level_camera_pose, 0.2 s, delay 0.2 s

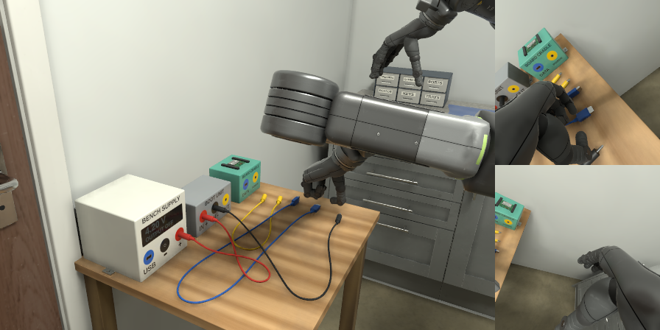R 351 197 1002, 0 100 0, -66 0 75, 96, tips 15 -12 123, 21 106 124, 4 106 125, -13 107 122, -28 104 102. L 184 471 889, 8 100 4, 81 -4 -59, 17, tips 17 -23 107, 17 -67 108, 7 -44 74, -10 -40 66, -21 -40 59. Base. Camera 501, 0 39 92, 100 -1 0
R588549501500600500434500575096t500500500i500500500m500500500r500500500l500500500 L546618472508600504581496441017t500500500i500500500m500500500r500500500l500500500 B500500500

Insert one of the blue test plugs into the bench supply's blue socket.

L542619474508599511579500438011t500498498i500501500m499500500r499500500l500501500
